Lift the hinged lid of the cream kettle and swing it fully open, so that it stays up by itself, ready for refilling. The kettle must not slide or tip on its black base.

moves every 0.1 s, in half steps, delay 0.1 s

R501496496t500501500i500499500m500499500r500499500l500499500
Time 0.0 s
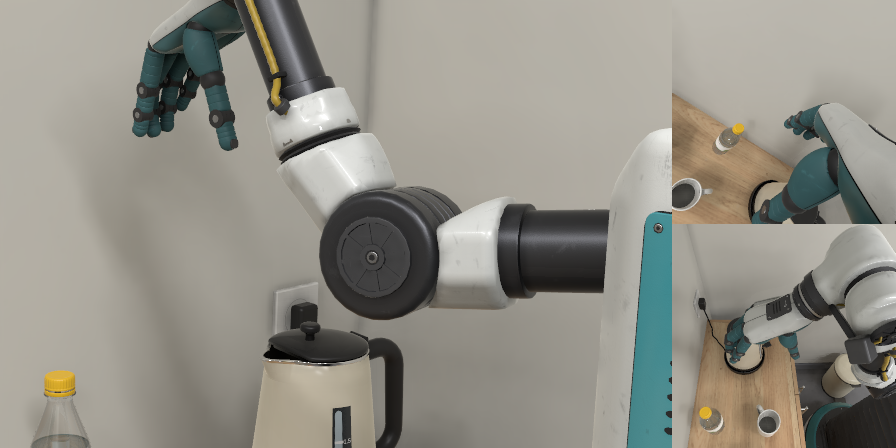C512 R467532508500600500426500568096t515488623i521606624m504606625r487607622l472604602e515547457

R509504511503500499500t500512501i500488501m500488500r500488500l500491505
R522516536506500495500t500511501i500486501l500492504
R533530561509500492500t500514501i500487501m500488500r500489500
R542538574509500490500t500513500i500488500m500488500r500488500l501489503
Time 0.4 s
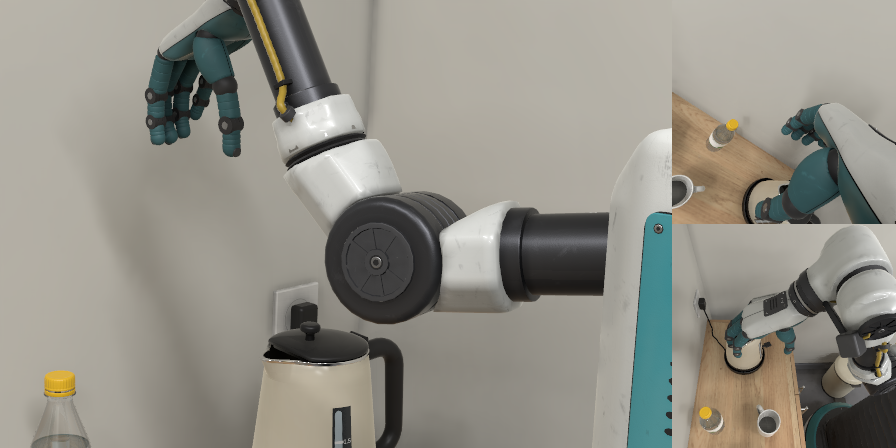C512 R470535513502600502426500568081t515499624i521593625m504595625r488596622l472596607e516549460

R544544579511500491500t500512500i500489500m500488500r500488500l500487502
R546546580514498490500t500512500i500490500m500488500r500488500l500488501
R545548577514498488500t500502500i500500499m500499500r500494500l500496499
R543550576514500488500t501513498i500494499m500497499r500495500l500498499
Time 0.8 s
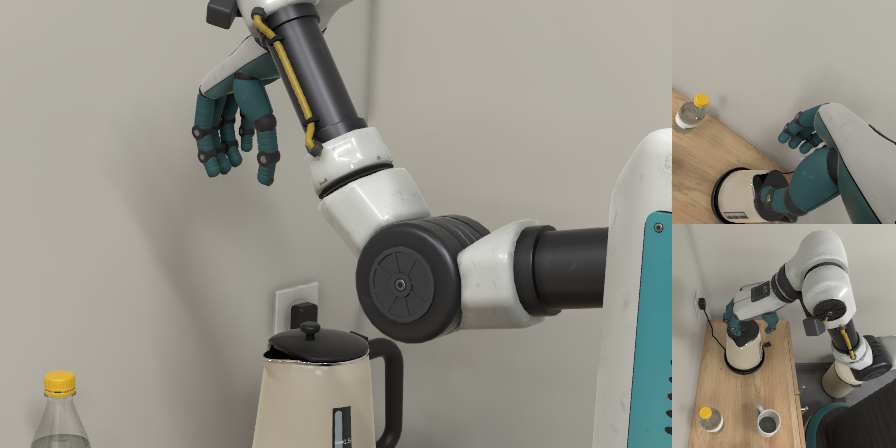C512 R480545530509599510426500567053t515513625i521580626m504581625r488581622l473580610e522555468

R542554574514500488500t500503500i500496500m500495500r500496500
R540556571516500488500t500503500m500495500
R539560569517500486500t500500501m500500501
R539566569517500485500t501517497i500491499m500497499
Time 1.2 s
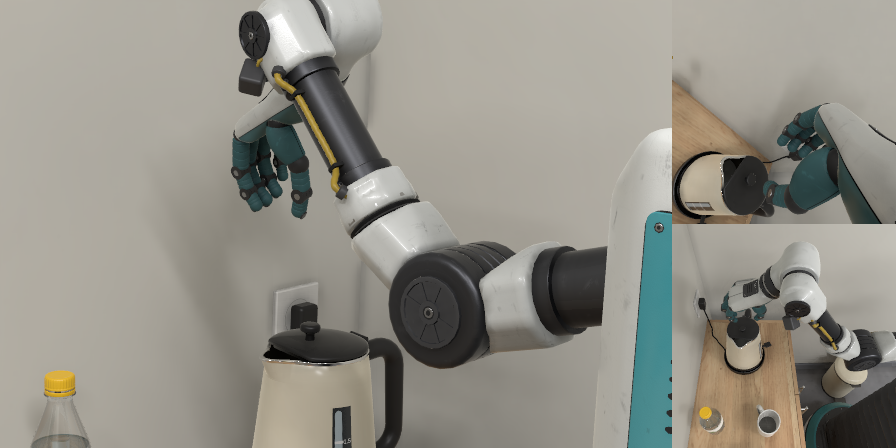C512 R489557547518596520426500567044t515518624i521576625m504578625r488577622l473579609e530562474

R532562558517498485500t500499500i500500499m500498500
R526554544514498488500i500502500m500498500
R516534524511500493500
hold
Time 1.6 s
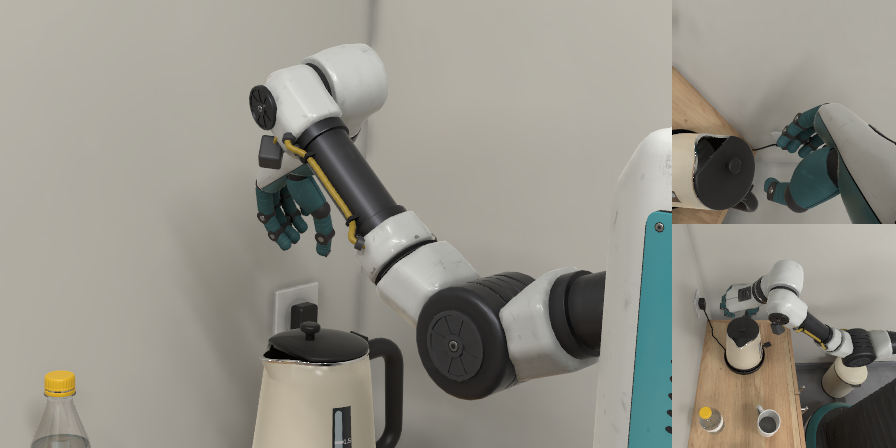C512 R495569559527591530425501566042t515519624i521575625m504576625r488577622l473579609e536569476

R501498498503500499500
hold
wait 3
R500494494
R500492494
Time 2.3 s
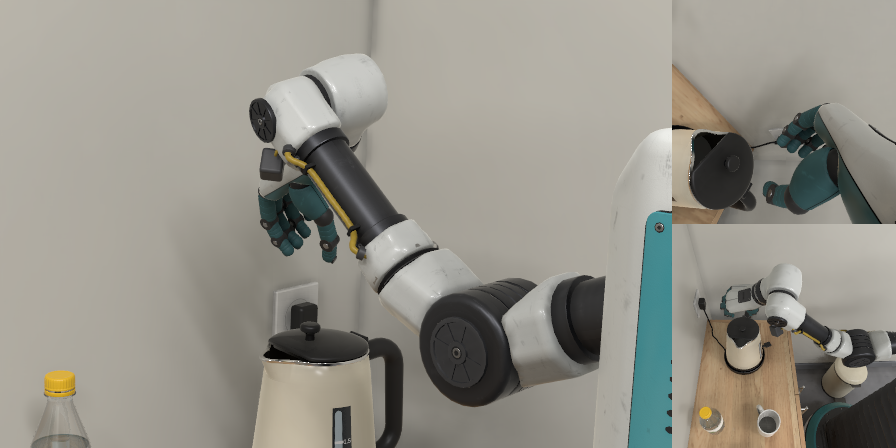C512 R496570560528591532425500567044t515517624i521576625m504576625r488577622l473579609e537570476

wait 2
R501496496
hold
R501498496t500502500i500498500m500498500r500498500l500498500
R500518494t500505500m500499500
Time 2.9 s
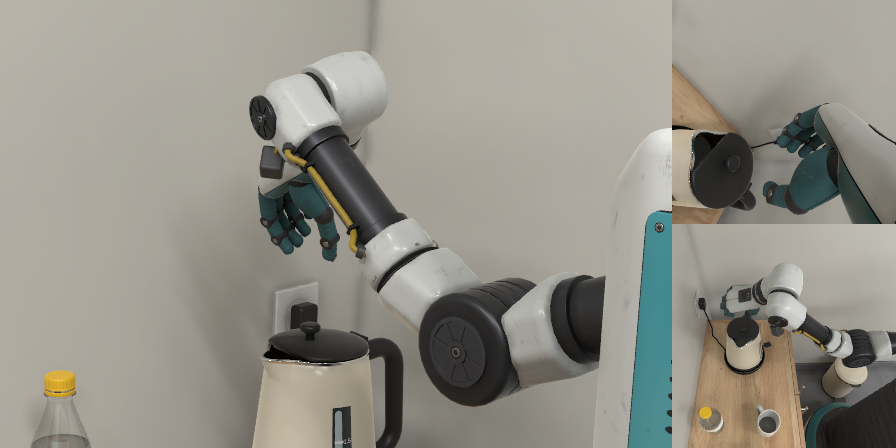C512 R496570559528591531425500567044t515517624i521576625m504576625r488577622l473579609e537570476

R497542491t500502500m500499500
R497556491
R500554494
R503548497
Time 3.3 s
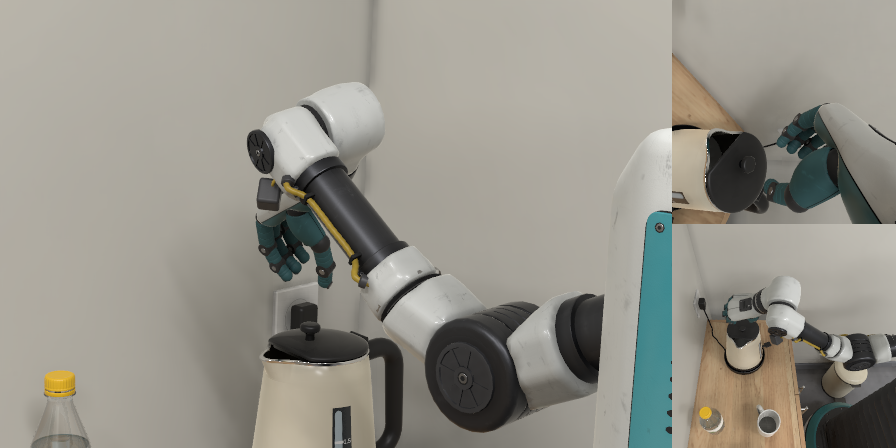C512 R495579558528591531425500567040t515520624i521574625m504575625r488575622l473577609e538575474

R503544499
R504538501
R504532501
R506526502
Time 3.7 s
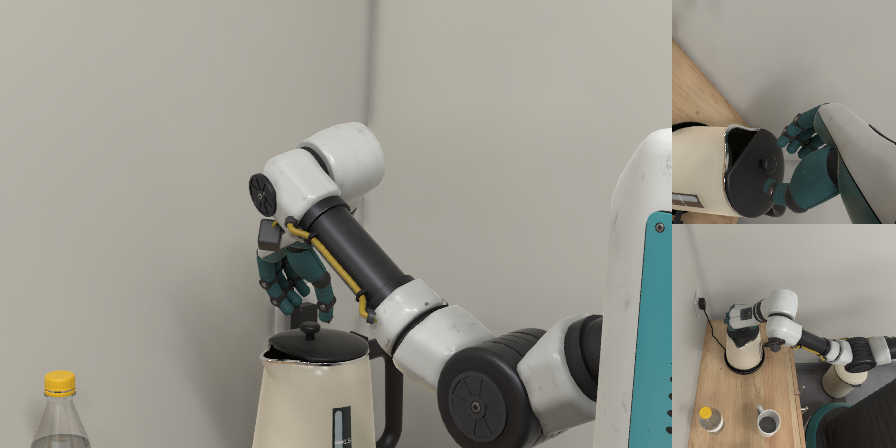C512 R496588559528591531425500567040t515520624i521574625m504575625r488575622l473577609e541580472

R506522502
R504516501
R502510501
R501504498
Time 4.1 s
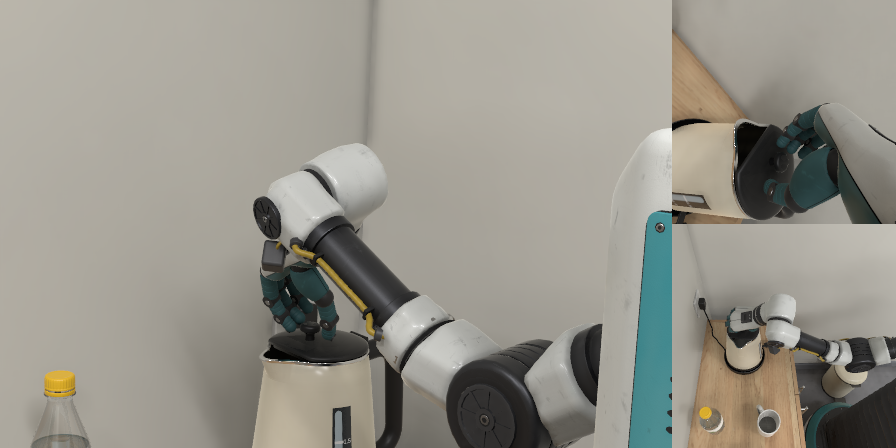C512 R497593560528591531425500567040t515520624i521574625m504575625r488575622l473577609e543583472

hold
hold
hold
Rt500509500i500491500m500490500r500490500l500490500
Rt500511500i500488500m500488500r500488500l500488500
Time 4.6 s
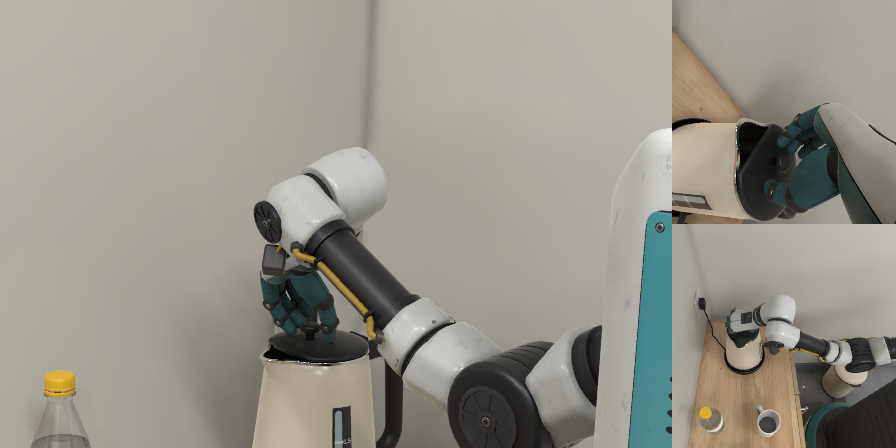C512 R497594560528591531425500567040t515520624i521574625m504575625r488575622l473577609e543583472

Rt500511500i500488500m500488500r500487500l500488500
Rt500509500i500495500m500500499r500494500l500495500
Rt500503500i500500499m500501499r500495500l500495500
Rt500499500i500498500m500498499r500496500l500496500
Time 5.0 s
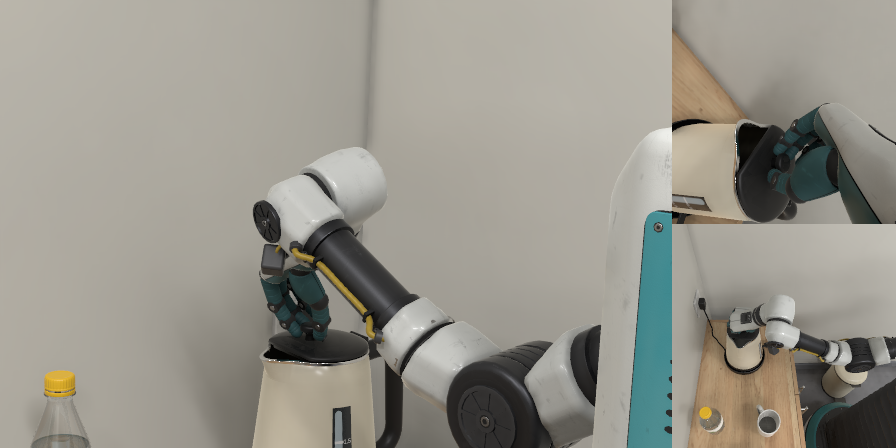C512 R497594560528591532425500567018t515532625i521563626m504567626r488561622l473564609e543583472

Rt500502499i500496499m500494499l500496500
Rt500505498i500494499
hold
hold
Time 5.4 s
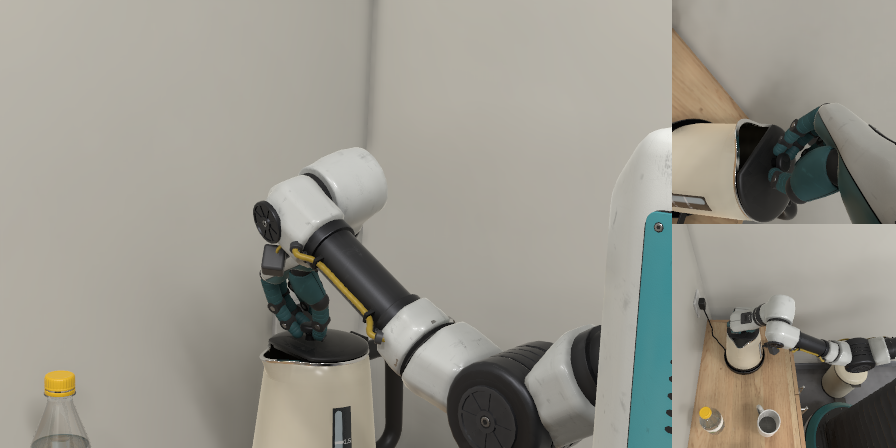C512 R497594560528591532425500566016t515533624i521562625m504566626r488557622l472560609e543583472

R505486497498500506500
R510478501495500511500
R515468505492500518500
R518464508489502522500
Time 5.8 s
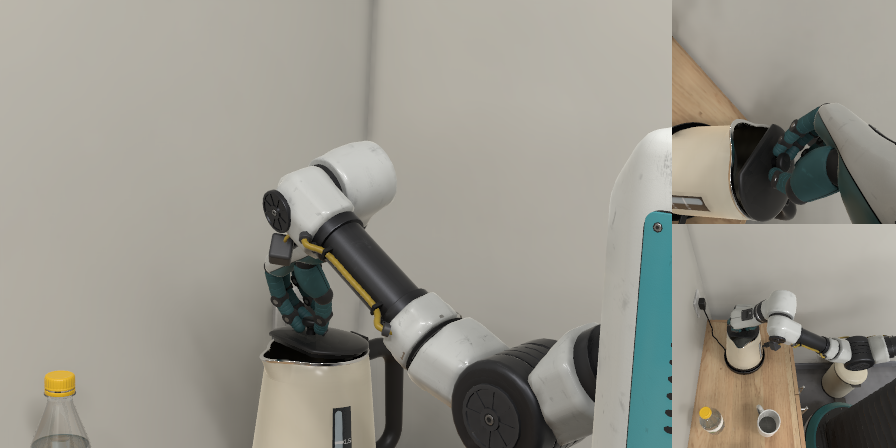C512 R498592560524593529425498566015t515533624i521561625m504566626r488557622l472559609e544583473

R523462514486502525500
R528460517485502527500
R535462522485504529500
R537468522482504530500
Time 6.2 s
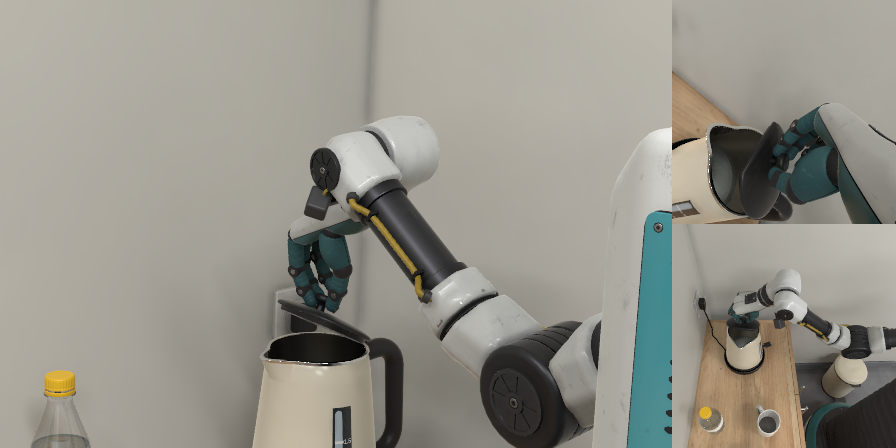C512 R501585563506598520427491568015t516533624i521560625m504566626r488557622l472559609e551581480

R538474525483504528500
R538478525483504526500
R536486524484506524500
R535492522485506522500
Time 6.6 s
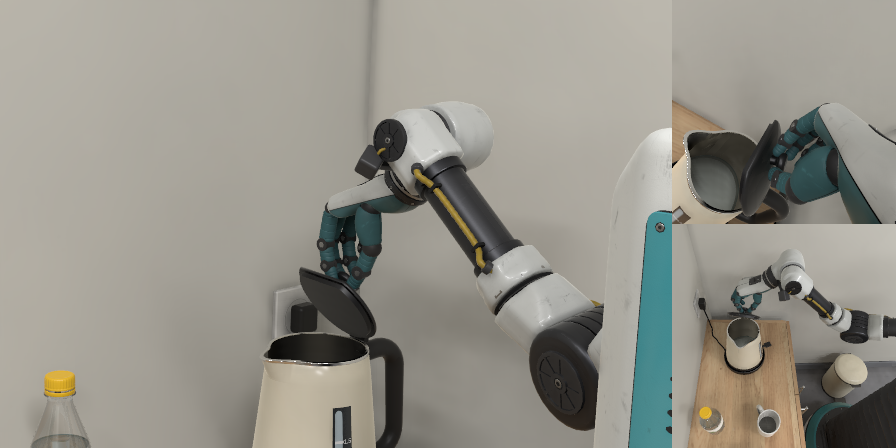C512 R508580568487599509431485571015t516533624i521560625m504566626r488557622l472559609e563578488

R532496518486504519500
R529500515489504515500
R523502514490504512500m501495498
R518502508491502510500
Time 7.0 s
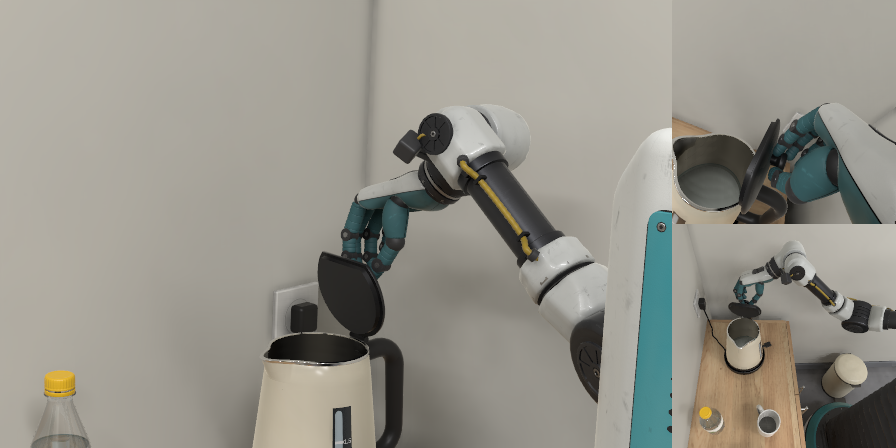C512 R513579573474596501436482575015t516534623i521561625m504566626r488557622l472559609e572576492

R511502504
Rm500495498
hold
R502500494
hold
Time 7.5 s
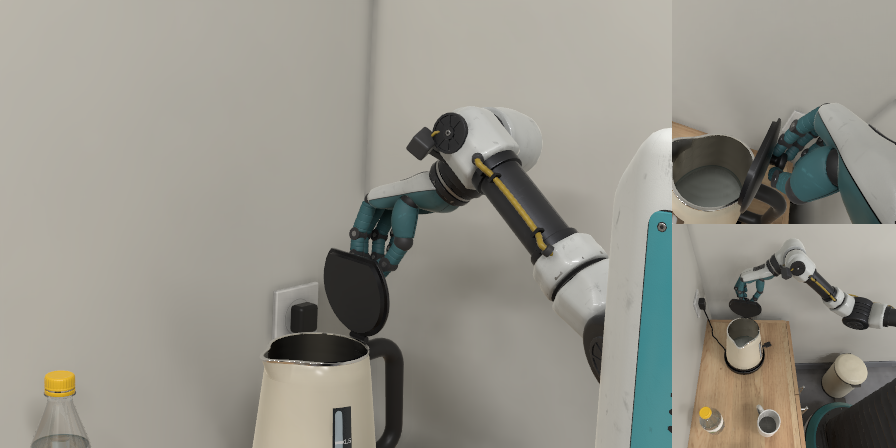C512 R515579574470596498437482576015t516533623i521561625m504565626r488557622l472559609e576575494

Rt499502500i500499500m500497499
Rt500499500i500499500m501500500
R503498497t500498500i500502500m500502500r500502500l500502500
Rt500496500i500504500m500504500r500505500l500505500
R503494497t500489500i500512500m500510499r500516500l500516500
R503488497t500479501i500525500m500519499r500522500l498521501
R508472494i499523499m500514499l499519500
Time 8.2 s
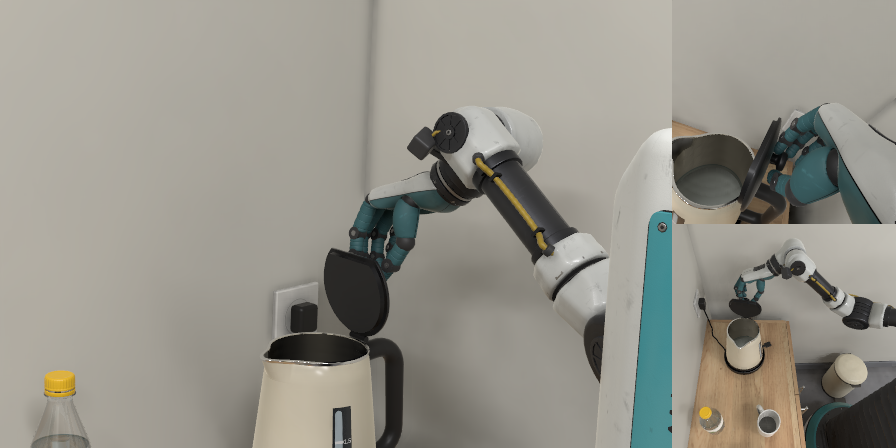C512 R515579574471596497437483576025t516529624i522566625m504571626r488564622l472566609e576575494

R515452492503500499500t499487501i499511500r500513499l501512499
R522432484506500495500t499495500
R529422474507500492500i500497500
R534424458508500488500i500498500r500501500l500501500
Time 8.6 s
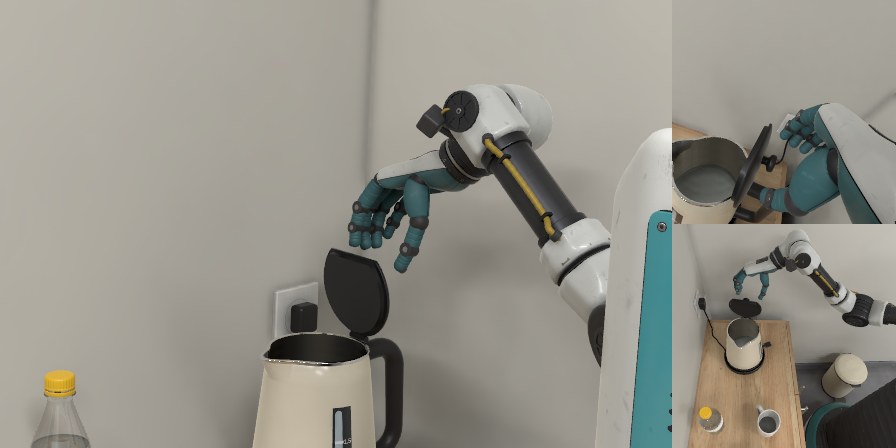C512 R518571573472596499437482575061t515510625i521586625m504585625r487584621l472586609e577573495

R538430445511500487500
R535444442510500488500
R529460446507500490500
R519478460505500491500
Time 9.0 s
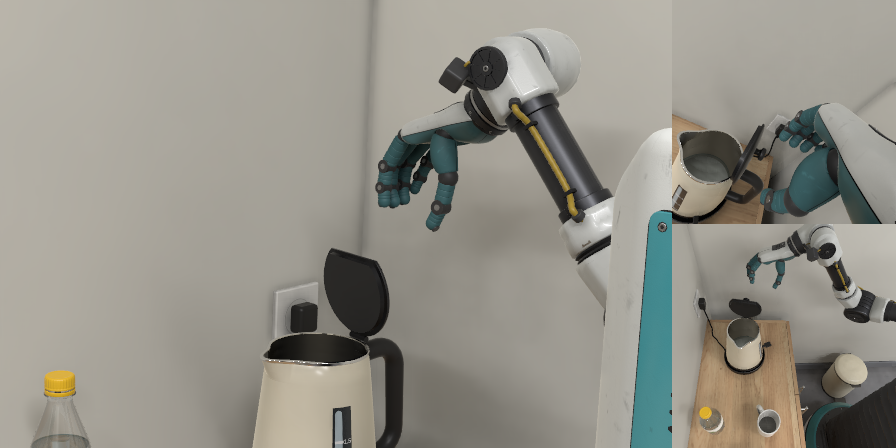C512 R526557563480598506435482574060t515510625i521584625m504585625r487585621l472587609e581572496

R509490478
R500496492
hold
hold
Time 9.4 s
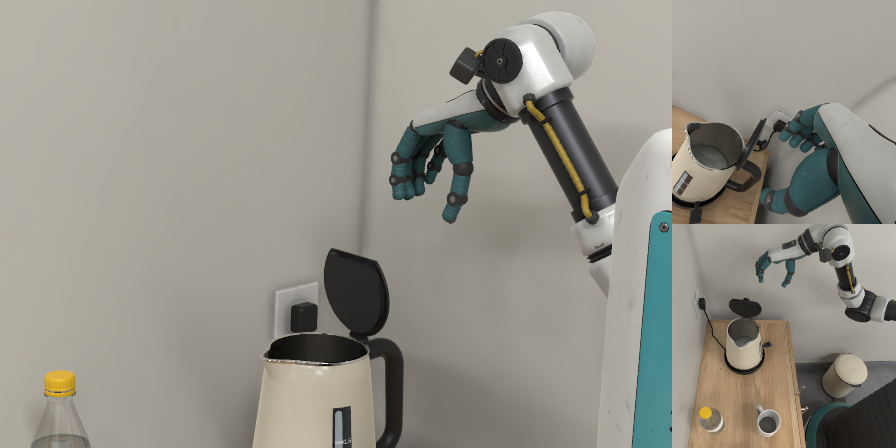C512 R528555559484598509435483574060t515510625i521584625m504585625r487585621l472587609e583572496

hold
hold
hold
hold
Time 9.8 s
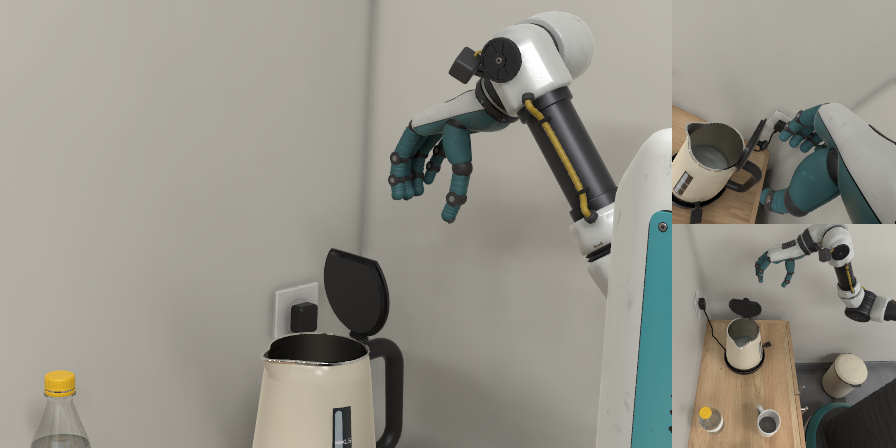C512 R528555559484598508435483574060t515510625i521584625m504585625r487585621l472587609e583572496

hold
hold
hold
hold
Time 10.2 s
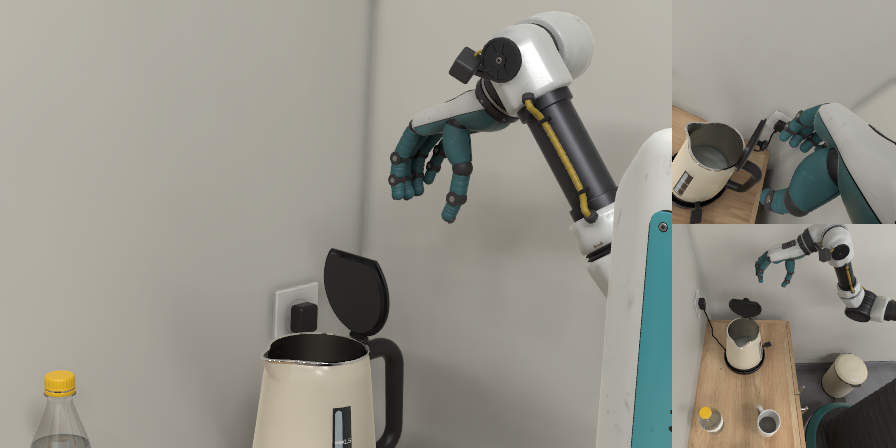C512 R528555559484598508435483574060t515510625i521584625m504585625r487585621l472587609e583572496

done
